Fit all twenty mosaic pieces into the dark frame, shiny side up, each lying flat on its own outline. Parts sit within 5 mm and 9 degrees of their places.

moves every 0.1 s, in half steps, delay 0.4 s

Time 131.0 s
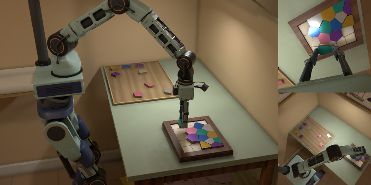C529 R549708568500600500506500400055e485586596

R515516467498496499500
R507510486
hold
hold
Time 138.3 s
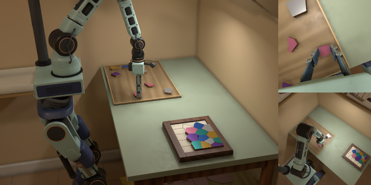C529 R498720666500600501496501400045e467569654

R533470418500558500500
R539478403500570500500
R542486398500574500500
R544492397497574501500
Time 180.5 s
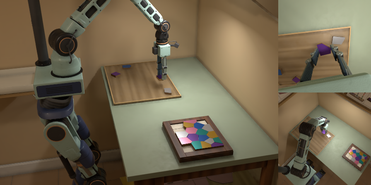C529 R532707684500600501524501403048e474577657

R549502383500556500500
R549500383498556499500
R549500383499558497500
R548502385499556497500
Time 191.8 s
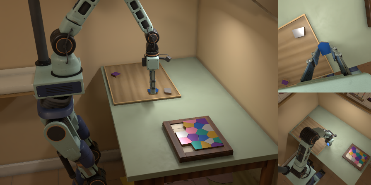C529 R518707642500600501505501400043e470565634

R544502376
R543504378
R543506378
R540510388500498500500
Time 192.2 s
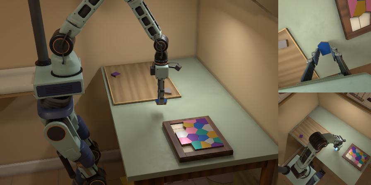C529 R528707614500600500506500400043e475569620

R533512409
R524514431
R516516456
R509512478
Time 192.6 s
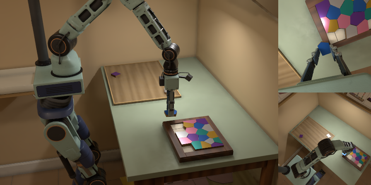C529 R537708587500600500507500400043e480576605

R505506491
R499500497498500499500
R499500502
hold
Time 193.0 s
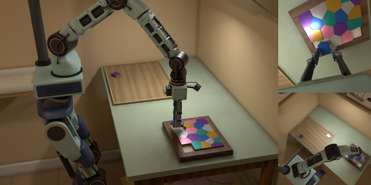C529 R542712574500600501508501400043e483582599

R502504501
R503510499
R502516501501502498500
R502518501
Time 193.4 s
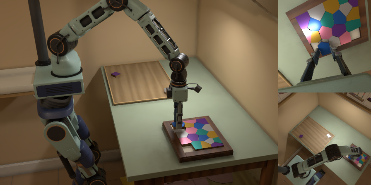C529 R542712574501600500508500400043e483582599

R501512498
R505506496
R507502495
hold
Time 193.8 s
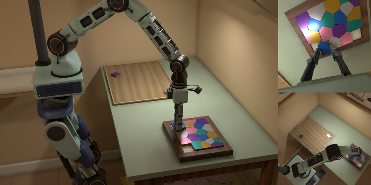C529 R543714574501600500507500400043e484583599

R501502498
R500504500
R500504500
hold
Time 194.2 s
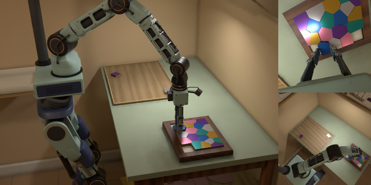C529 R544716573502600500507500400043e485585598

hold
R500500500500500500510
R500500500500500500505
hold
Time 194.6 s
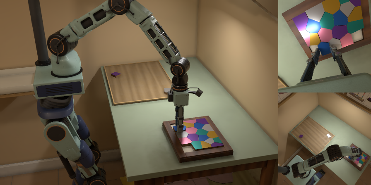C529 R544716573502600500507500400043e485585598

hold
R500496500
R500482500
R499468502500500500526
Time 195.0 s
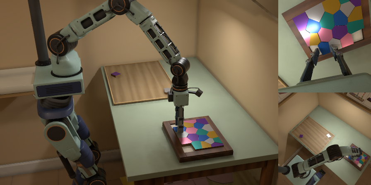C529 R544716573502600500507500400048e485585598

R500470513500502500500
R500480531500504500500
R496490563499506502500
R495492592499510502500
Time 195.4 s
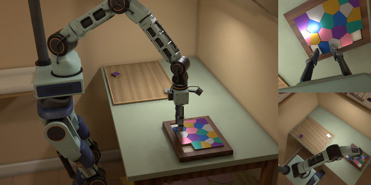C529 R544713573502600500507500400050e484583598

R495494610500512500500
R494498616500514500500
R494500616502514501500
R494500616502514501500
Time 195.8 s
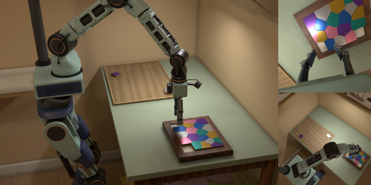C529 R543710586501600500502500400074e483579607

R493500614502512501500
R493500618499512502500
R494500616499514502500
R494502616502514501500
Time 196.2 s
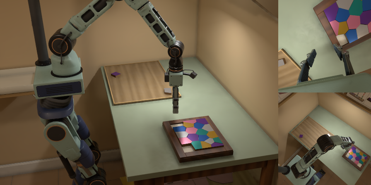C529 R542709611501600500492500400074e482575621

R494506616502512501500
R495508614500512500500
R494510616500514500500
R495510614502514501500
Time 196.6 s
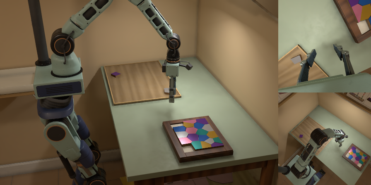C529 R540709637500600500481500402074e480575637

R495514597502510501500
R495518579501508498500
R497520553501506498500
R499518533
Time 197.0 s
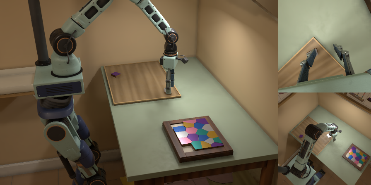C529 R538711662500600500472500404074e478579651

R501510512502502501500
hold
R500500500
hold
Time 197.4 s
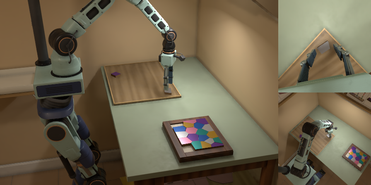C529 R538715675500600500467500406074e478583659

R500502500500500500496
R501514498501500498500
R502526496499500497493
R501528498
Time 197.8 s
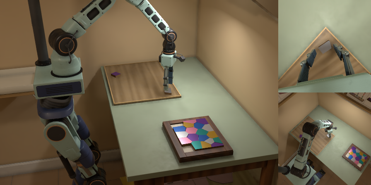C529 R538716676500600501467501406074e479583659

R500520500
R502510501
R500504500
hold
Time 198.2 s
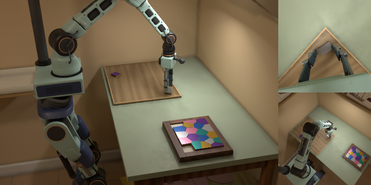C529 R538720675501600500467500406064e480586660

R500500500500500500489
hold
hold
hold
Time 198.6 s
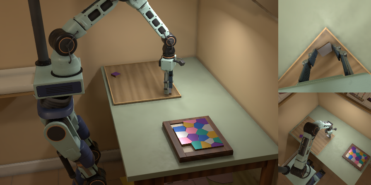C529 R538722675501600500467501406064e480587660

R500498500
R500484500500500500495
R499466497
R500458487500492500500
R501460467500482500500
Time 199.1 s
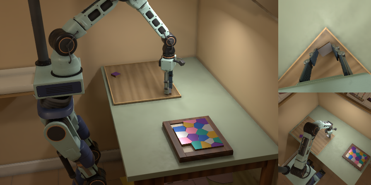C529 R538722675501600500467501406057e480587660

R502464436500464500500
R502470409502448501500
R502478391501440503500
R504486383499434502500
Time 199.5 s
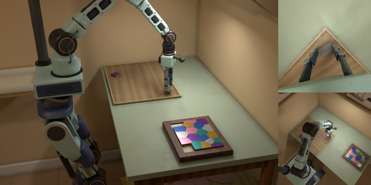C529 R538715673501600500471501404057e478581656

R504492383500434500500
R504496383498434499500
R504498383498434499500
R503500385497434501500
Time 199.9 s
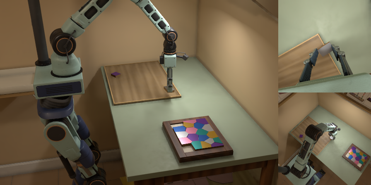C529 R539709653501600501510501400057e479575639

R504502383499434502500
R503502380500432500500
R503506380501432498500e494512416
R505506386499434497500
